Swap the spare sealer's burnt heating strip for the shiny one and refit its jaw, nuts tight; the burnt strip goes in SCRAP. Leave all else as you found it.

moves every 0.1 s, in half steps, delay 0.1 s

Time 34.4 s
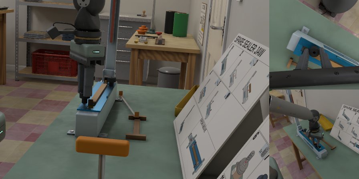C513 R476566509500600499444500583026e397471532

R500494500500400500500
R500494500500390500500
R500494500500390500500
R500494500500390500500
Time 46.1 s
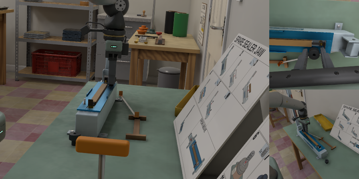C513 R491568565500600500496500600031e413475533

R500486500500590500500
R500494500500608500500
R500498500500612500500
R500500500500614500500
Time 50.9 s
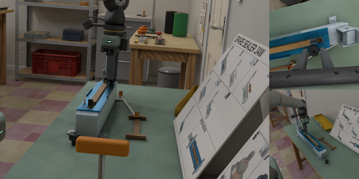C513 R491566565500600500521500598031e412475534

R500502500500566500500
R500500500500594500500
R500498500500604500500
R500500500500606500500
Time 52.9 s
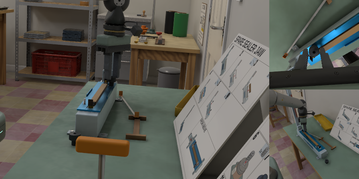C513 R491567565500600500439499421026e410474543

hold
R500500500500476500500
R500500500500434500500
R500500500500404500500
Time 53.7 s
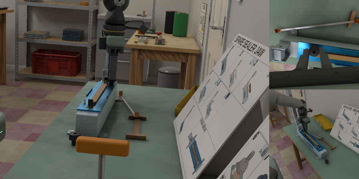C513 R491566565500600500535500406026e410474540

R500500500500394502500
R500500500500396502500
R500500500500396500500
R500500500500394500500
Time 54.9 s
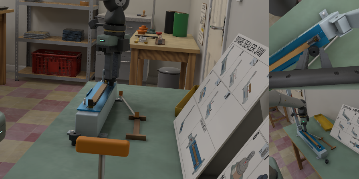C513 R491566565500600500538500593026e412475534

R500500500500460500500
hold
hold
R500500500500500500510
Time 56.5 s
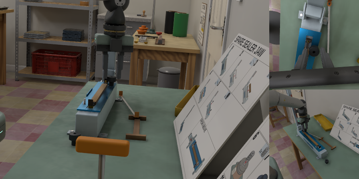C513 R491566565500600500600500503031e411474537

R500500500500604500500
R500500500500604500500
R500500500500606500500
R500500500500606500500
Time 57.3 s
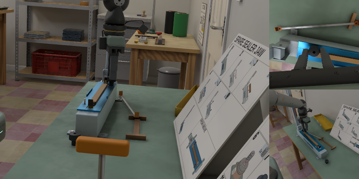C513 R491566565500600500511500401031e410474541

R500500500500604500500
R500500500500598500469
R500500500500560500500
R500500500500520500500
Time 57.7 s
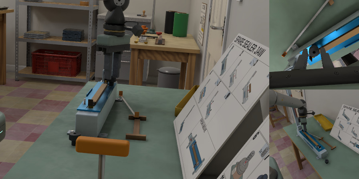C513 R491566565500600500441500419026e410474542

hold
R500500500500492500500
R500500500500456500500
R500500500500416500500
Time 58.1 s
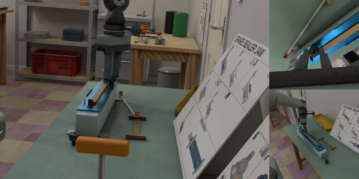C513 R491566565500600500444500417025e410474543

R500500500500398500500
R500500500500396500500
R500500500500396500500
R500500500500394502500
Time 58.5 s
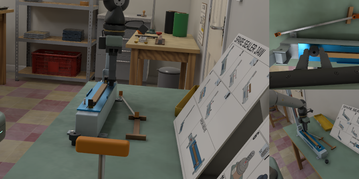C513 R491566565500600500526500403025e410474541

R500500500500394502500
R500500500500394500500
R500500500500396500500
R500500500500396500500
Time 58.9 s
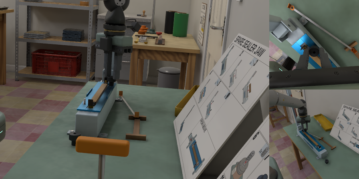C513 R491566565500600500587500451025e411474539

R500500500500394500500
R500500500500394500500
R500500500500394500500
R500500500500396500500
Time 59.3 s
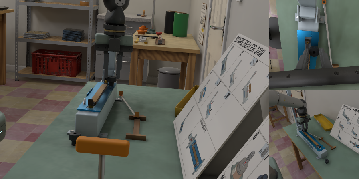C513 R491566565500600500596500529025e411474537

R500500500500396500500
R500500500500394500500
R500500500500394500500
R500500500500402500500
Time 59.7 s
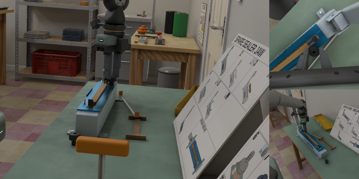C513 R491566565500600500546500589025e412474534

R500500500500440500500
hold
R500500500500496500500
hold
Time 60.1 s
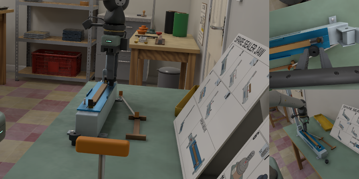C513 R491566565500600500521500598025e412475534

hold
R500500500500500500510
R500500500500500500506
hold
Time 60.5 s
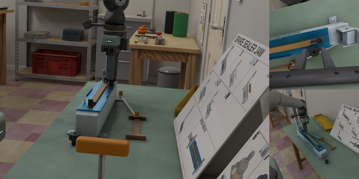C513 R491566565500600500521500598032e412475534

hold
R500500500500508500500
R500500500500546500500
R500500500500584500500
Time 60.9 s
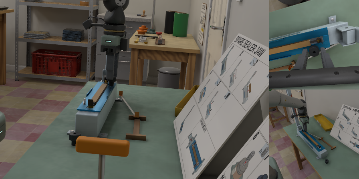C513 R491566565500600500535500594031e412475534

R500500500500600500500
R500500500500604500500
R500500500500606500500
R500500500500606500500
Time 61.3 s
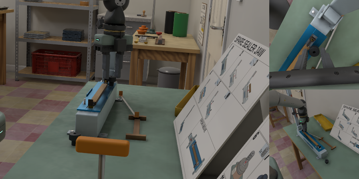C513 R490566565500600500591500542031e411474536

R500500500500606500500
R500500500500604500500
R500500500500604500500
R500500500500604500500
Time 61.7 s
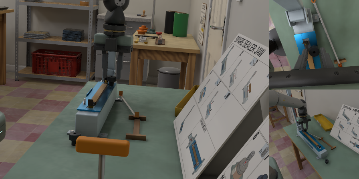C513 R490566565500600500593500464031e411474538

R500500500500604500500
R500500500500606500500
R500500500500606500500
R500500500500606500500
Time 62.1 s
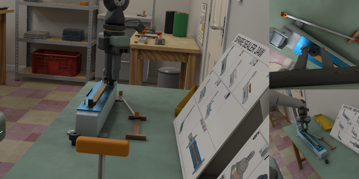C513 R490566565500600500548500413031e410474540

R500500500500606500500
R500500500500604500500
R500500500500604500500
R500502500500598500469
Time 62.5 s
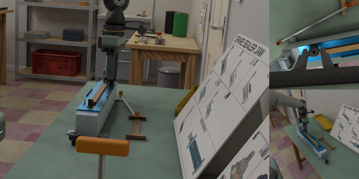C513 R490566565500600500462500408031e410474542

R500502500500560500500
R500500500500522500500
hold
R500500500500492500500
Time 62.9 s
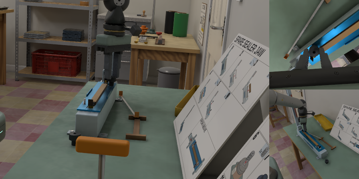C513 R490566565500600500438500422026e410474543

R500500500500454500500
R500500500500416500500
R500500500500398500500
R500500500500394500500
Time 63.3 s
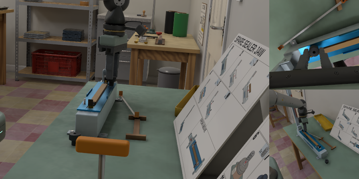C513 R490566565500600500486500401026e410474541

R500500500500396500500
R500500500500396500500
R500500500500394500500
R500500500500394500500
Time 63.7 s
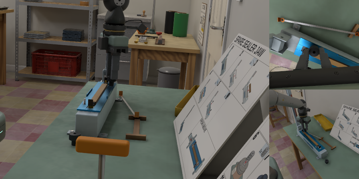C513 R491566565500600500561500421026e410474540

R500500500500394500500
R500500500500394500500
R500500500500396500500
R500500500500396500500
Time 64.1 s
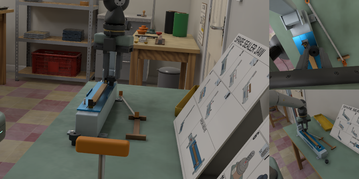C513 R491566565500600500599500489026e411474538

R500500500500394500500
R500500500500394500500
R500500500500396500500
R500500500500394500500
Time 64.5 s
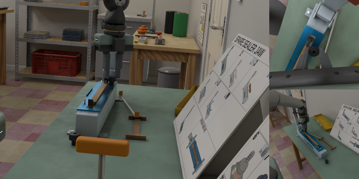C513 R491566565500600500577500563026e411474536

R500500500500394500500
R500500500500402500500
R500500500498440500500
hold
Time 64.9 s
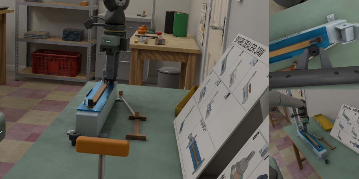C513 R491566565500600500522500598026e412475534

R500500500500498500500
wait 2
R500500500500500500510
R500500500500500500505
hold
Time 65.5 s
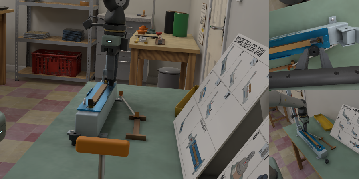C513 R491566565500600500521500598033e412475534

hold
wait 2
R500502500500544500500
R500502500500588500500
R500500500500604500500
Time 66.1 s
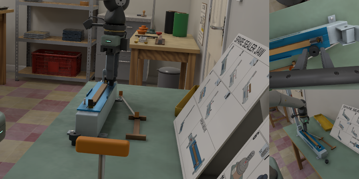C513 R491566565500600500534500594031e412475534

R500498500500604500500
R500500500500604500500
R500500500500606500500
R500500500500606500500
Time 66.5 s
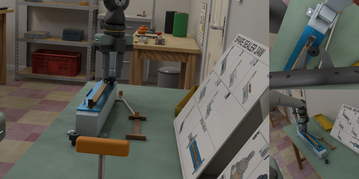C513 R491566565500600500594500533031e411474537

R500500500500604500500
R500500500500604500500
R500500500500606500500
R500500500500606500500
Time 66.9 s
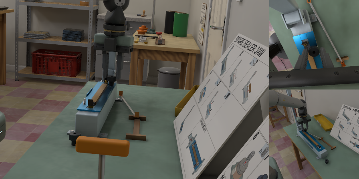C513 R491566565500600500589500455031e410474539

R500500500500604500500
R500500500500604500500
R500500500500606500500
R500500500500606500500
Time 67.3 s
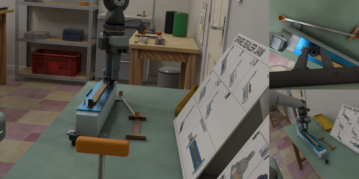C513 R491566565500600500530500405031e410474541

R500500500500604500500
R500500500500604500500
R500500500500598500469
R500500500500562500500
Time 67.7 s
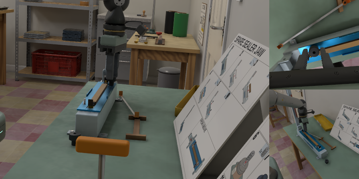C513 R491566565500600500454500411027e410474542

hold
hold
R500500500500492500500
R500500500500456500500
